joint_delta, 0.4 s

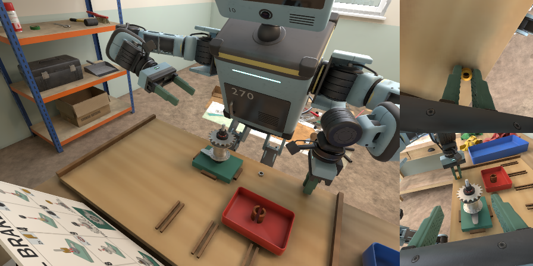R joints 130 69 -94 123 -27 43 -64, 416 -126 219, -2 94 -34, 100 2 1, 74. L joints 128 68 -100 139 -90 86 -8, 350 271 33, -1 1 -100, -98 -20 1, 16. Torso joints 361. Base. Camera 874 200 495, -70 -40 -59, -53 84 6

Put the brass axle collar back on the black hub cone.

R499500505500499502504500 L596461535484619544709484 T498 B500500500
